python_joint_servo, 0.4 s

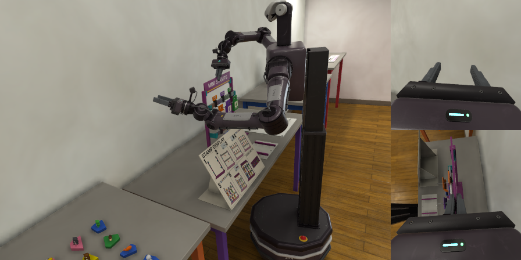R joints -44 119 65 122 -53 31 92, 444 -109 446, 16 55 -82, 96 -29 -1, 4. L joints -3 67 -15 112 42 -14 40, 604 416 482, 92 14 37, 22 -96 -17, 74. Torso joints 783. Base. Camera 51 1469 800, 32 -86 -39, -95 -30 -11
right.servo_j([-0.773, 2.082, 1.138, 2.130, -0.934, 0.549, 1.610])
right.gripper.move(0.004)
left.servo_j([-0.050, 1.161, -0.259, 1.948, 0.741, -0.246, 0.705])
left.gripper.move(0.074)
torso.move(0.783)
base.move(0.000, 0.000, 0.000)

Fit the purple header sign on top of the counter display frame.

right.servo_j([-0.782, 2.079, 1.130, 2.135, -0.925, 0.536, 1.609])
right.gripper.move(0.000)
